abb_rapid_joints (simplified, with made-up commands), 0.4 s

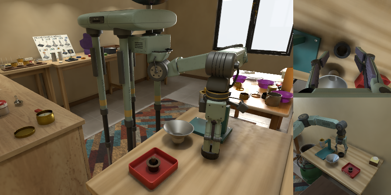R joints -17 105 83 100 75 94 -103, 644 -282 58, 1 0 -100, 34 -94 1, 74. Torso joints 517. Camera 814 -797 417, -60 70 -38, 76 65 -2
MoveAbsJ [-17.5,104.6,83.4,99.7,74.9,93.7,-103.3], v10, fine, tool0;
g_MoveTo 73.7;
Set_torso [516.8];

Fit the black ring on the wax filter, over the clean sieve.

MoveAbsJ [-17.3,104.3,83.7,99.3,74.8,93.6,-103.5], v10, fine, tool0;
